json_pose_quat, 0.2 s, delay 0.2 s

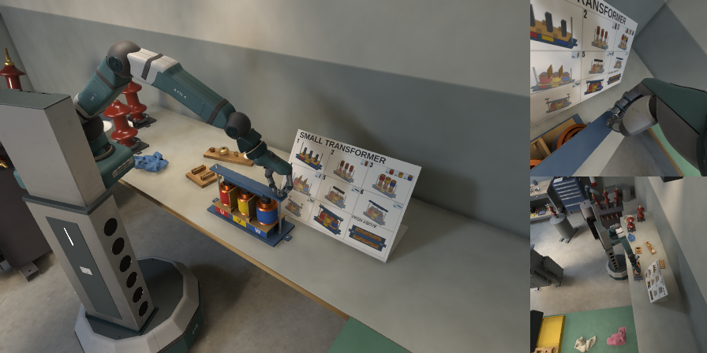R 62 -678 187, 0 0 -100, -2 -100 0, 8, tips 16 33 124, 21 58 125, 4 55 126. Base. Camera -732 -925 814, 77 28 -57, 32 -95 -4
{"arm": {"position": [0.062, -0.678, 0.187], "rotation": [0.001, -1.000, 0.009, 0.001], "gripper": 0.008, "thumb": [0.016, 0.033, 0.124], "index": [0.021, 0.058, 0.125], "middle": [0.004, 0.055, 0.126]}, "base": [0.000, 0.000, 0.000]}

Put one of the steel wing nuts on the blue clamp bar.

{"arm": {"position": [0.062, -0.678, 0.183], "gripper": 0.000, "thumb": [0.015, 0.044, 0.121], "index": [0.021, 0.050, 0.123], "middle": [0.004, 0.050, 0.123]}}
